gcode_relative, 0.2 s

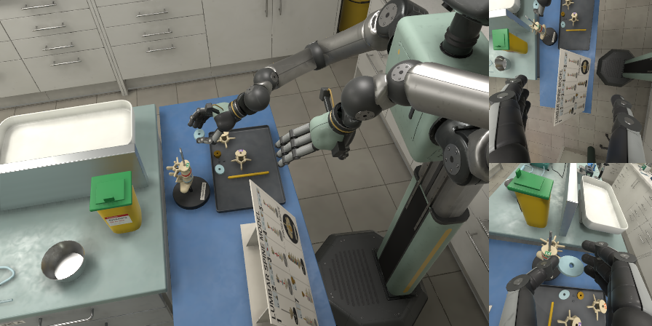R 671 -189 286, 81 -7 -59, 15 -94 31, 35, tips 0 -27 145, 23 26 146, 0 25 147, -23 29 147. L 393 146 542, 25 -25 -93, -97 -4 -25, 126, tips 0 76 145, 23 -74 147, 0 -74 147, -23 -74 147. Base. Camera 572 718 1274, -3 -61 -79, -99 10 -4

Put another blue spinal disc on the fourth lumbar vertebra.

T1 G91 G1 X35.0 Y16.3 Z12.0 A0.2 B0.1 C-1.8 S33.6
T2 G91 G1 X-0.3 Y0.5 Z0.0
